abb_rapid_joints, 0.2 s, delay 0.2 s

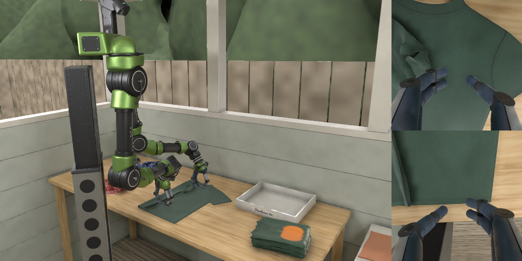R joints -47 -14 100 40 -81 93, 226 41 880, 0 0 -100, 64 -77 0, 32, tips 0 -25 145, 12 24 147, -12 24 147. L joints 15 0 81 39 -68 103, 480 263 852, 0 0 -100, 63 -77 0, 32, tips 0 25 146, 12 -24 147, -12 -24 146. Torso joints 799. Base. Camera 53 -1507 1659, 22 94 -25, 97 -23 -2
T_ROB_R: MoveAbsJ [-47.3,-14.4,99.6,40.2,-81.4,92.9], vmax, fine, tool0;
T_ROB_R: g_MoveTo 31.8;
T_ROB_R: Set_thumb [0.0,-24.9,145.4];
T_ROB_R: Set_index [11.5,24.0,146.5];
T_ROB_R: Set_middle [-11.5,24.0,146.6];
T_ROB_L: MoveAbsJ [15.3,-0.2,81.2,39.2,-67.7,103.1], vmax, fine, tool0;
T_ROB_L: g_MoveTo 32.0;
T_ROB_L: Set_thumb [0.0,25.3,145.9];
T_ROB_L: Set_index [11.5,-23.8,146.6];
T_ROB_L: Set_middle [-11.5,-23.9,146.2];
Set_torso [798.9];
Set_base [0.0,0.0,0.0];

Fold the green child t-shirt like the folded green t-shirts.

T_ROB_R: MoveAbsJ [-42.3,-14.8,100.2,40.1,-84.8,89.2], vmax, fine, tool0;
T_ROB_R: Set_thumb [0.0,-25.6,145.5];
T_ROB_R: Set_index [11.5,24.1,146.5];
T_ROB_R: Set_middle [-11.5,24.2,146.8];
T_ROB_L: MoveAbsJ [10.8,1.1,83.6,37.6,-68.0,109.4], vmax, fine, tool0;
T_ROB_L: g_MoveTo 32.2;
T_ROB_L: Set_thumb [0.0,25.3,146.2];
T_ROB_L: Set_index [11.5,-24.2,146.3];
T_ROB_L: Set_middle [-11.5,-24.0,146.1];
